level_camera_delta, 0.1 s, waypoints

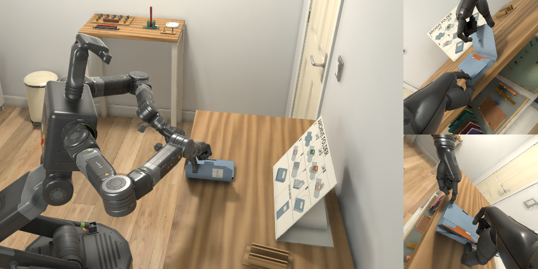R 39 1016 1412, 29 95 13, 26 -21 94, 29, tips 16 16 107, 16 77 108, 6 44 74, -10 40 66, -21 39 60. L -48 1087 1570, 22 97 -8, -91 23 35, 0, tips 33 -78 95, 28 -110 121, 5 -40 64, -10 -38 59, -22 -38 55. Base. Camera 1098, 2 53 85, 100 -5 0

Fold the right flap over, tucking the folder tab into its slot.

R509495519499501501499t501500500i500500500m500500500r500500500l500500500 L499506501501500503500t500500500i501506502m500500500r500500501l500500501 B500500500
